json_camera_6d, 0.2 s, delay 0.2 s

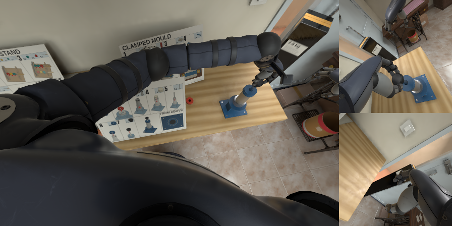R 628 -112 602, 22 13 97, -23 -96 18, 65, tips 15 7 124, 24 87 125, 6 87 126, -10 40 66, -21 39 60. L 363 -127 584, 0 38 93, -94 32 -13, 28, tips 15 -26 124, 23 -68 125, 5 -69 125, -10 -43 56, -22 -42 51. Base. Head 18 68. Camera 759, 0 -37 -93
{"right": {"position": [0.628, -0.112, 0.602], "rotation": [-0.949, 0.258, 0.183, -0.226, -0.957, 0.180], "gripper": 0.065, "thumb": [0.015, 0.007, 0.124], "index": [0.024, 0.087, 0.125], "middle": [0.006, 0.087, 0.126], "ring": [-0.010, 0.040, 0.066], "little": [-0.021, 0.039, 0.060]}, "left": {"position": [0.363, -0.127, 0.584], "rotation": [0.348, 0.869, -0.352, -0.938, 0.322, -0.130], "gripper": 0.028, "thumb": [0.015, -0.026, 0.124], "index": [0.023, -0.068, 0.125], "middle": [0.005, -0.069, 0.125], "ring": [-0.010, -0.043, 0.056], "little": [-0.022, -0.042, 0.051]}, "base": [0.000, 0.000, 0.000], "head": [0.314, 1.187]}

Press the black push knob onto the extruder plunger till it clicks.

{"right": {"position": [0.628, -0.112, 0.601], "rotation": [-0.948, 0.259, 0.184, -0.226, -0.957, 0.181], "gripper": 0.065, "thumb": [0.015, 0.006, 0.124], "index": [0.024, 0.087, 0.125], "middle": [0.007, 0.087, 0.126], "ring": [-0.010, 0.040, 0.066], "little": [-0.021, 0.039, 0.059]}, "left": {"position": [0.362, -0.124, 0.593], "rotation": [0.350, 0.867, -0.353, -0.937, 0.326, -0.129], "gripper": 0.013, "thumb": [0.018, -0.056, 0.113], "index": [0.022, -0.052, 0.120], "middle": [0.005, -0.054, 0.119], "ring": [-0.010, -0.043, 0.056], "little": [-0.021, -0.042, 0.052]}, "base": [0.000, 0.000, 0.000], "head": [0.315, 1.187]}
